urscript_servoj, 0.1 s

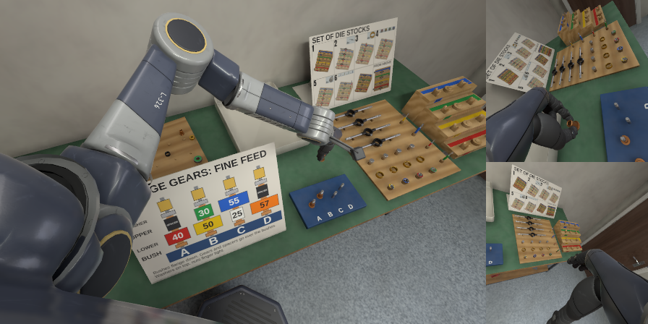R joints 79 80 -45 102 77 -100 13, 432 -402 451, 0 0 -100, 100 0 0, 96, tips 15 -12 123, 21 106 124, 4 106 125, -13 107 122, -28 104 102. L joints 7 91 -122 73 60 -39 72, 583 -23 160, 0 1 -100, -95 32 0, 2, tips 17 -34 124, 18 -56 126, 6 -45 63, -10 -43 56, -22 -42 51. Torso joints 740. Base. Head 24 56. Camera 100 27 739, 52 23 -83, 40 -92 0
servoj([1.3729, 1.3917, -0.7826, 1.7831, 1.3374, -1.7488, 0.2241]) # right
rq_move(0) # right
set_thumb([0.015, -0.012, 0.123]) # right
set_index([0.021, 0.106, 0.124]) # right
set_middle([0.004, 0.106, 0.125]) # right
set_ring([-0.013, 0.107, 0.122]) # right
set_little([-0.028, 0.104, 0.102]) # right
servoj([0.1217, 1.5837, -2.1375, 1.2681, 1.0418, -0.6775, 1.2552]) # left
rq_move(250) # left
set_thumb([0.017, -0.034, 0.124]) # left
set_index([0.018, -0.056, 0.126]) # left
set_middle([0.006, -0.045, 0.063]) # left
set_ring([-0.010, -0.043, 0.056]) # left
set_little([-0.022, -0.042, 0.051]) # left
set_torso([0.740])
set_base([0.000, 0.000, 0.0000])
set_head([0.4112, 0.9700])

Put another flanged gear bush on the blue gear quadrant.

servoj([1.3695, 1.4007, -0.7764, 1.7780, 1.3438, -1.7543, 0.2272]) # right
servoj([-0.0222, 1.5138, -2.1279, 1.2147, 0.9425, -0.8062, 1.4890]) # left
rq_move(255) # left
set_thumb([0.019, -0.048, 0.120]) # left
set_index([0.019, -0.041, 0.121]) # left
set_ring([-0.011, -0.042, 0.056]) # left
set_little([-0.022, -0.042, 0.050]) # left
set_torso([0.737])
set_base([0.000, 0.000, -0.0004])
